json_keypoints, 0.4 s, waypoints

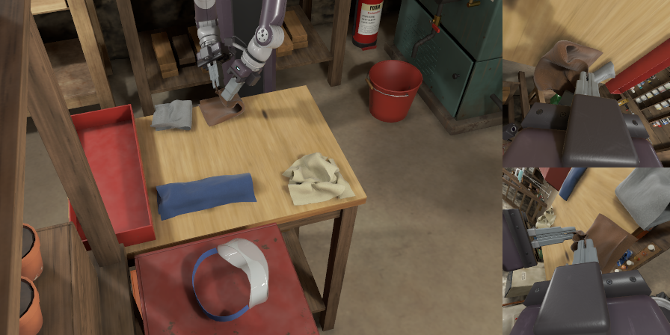R 408 -217 869, 89 -5 -46, -33 -77 -54, 3. L 471 -201 875, -1 -58 -81, 56 -67 48, 2. Base. Camera 1671 -406 1874, -66 15 -74, 25 97 -3
{"right": {"points": [301.8, -211.0, 924.4, 412.0, -207.9, 875.4, 404.4, -225.8, 862.8]}, "left": {"points": [471.5, -131.3, 972.1, 476.9, -209.0, 880.1, 464.3, -194.0, 869.4]}, "base": [0.0, 0.0, 0.000]}

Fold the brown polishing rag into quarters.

{"right": {"points": [303.0, -229.4, 913.0, 412.7, -227.8, 863.2, 404.0, -241.2, 848.4]}, "left": {"points": [472.0, -154.7, 962.2, 480.5, -227.9, 867.0, 465.4, -217.1, 859.5]}, "base": [0.0, 0.1, 0.000]}
